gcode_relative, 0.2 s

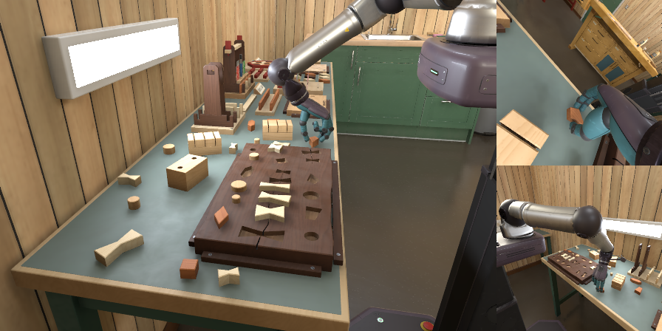R 355 -295 26, 0 -1 -100, -96 -29 0, 29, tips 15 25 124, 23 69 125, 7 70 125, -10 40 66, -21 39 60. Base. Camera 354 763 429, 18 -88 -43, -98 -19 -1

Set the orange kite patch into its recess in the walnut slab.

G91 G1 X-0.1 Y0.0 Z-0.6 A0.0 B0.0 C0.0 S23.3
M100 (thumb) -0.3 0.9 0.0
M100 (index) 0.0 -1.7 0.0
M100 (middle) 0.0 -1.9 0.0
M100 (ring) 0.0 1.0 -0.1
M100 (little) 0.8 0.0 -0.1
